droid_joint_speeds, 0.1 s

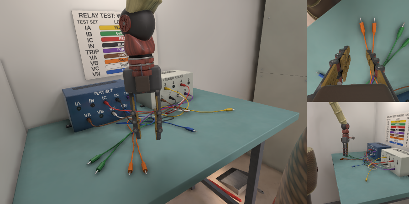R joints -13 10 41 101 -1 28 -131, 496 102 79, 0 -1 -100, 58 82 0, 42. Torso joints 300. Base. Camera 138 338 309, 76 -56 -32, -61 -79 -7

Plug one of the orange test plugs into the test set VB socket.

[-0.28, 0.02, 0.09, 0.06, 0.01, -0.17, -0.04, 0.69, 0.000, 0.000, 0.000, 0.00]
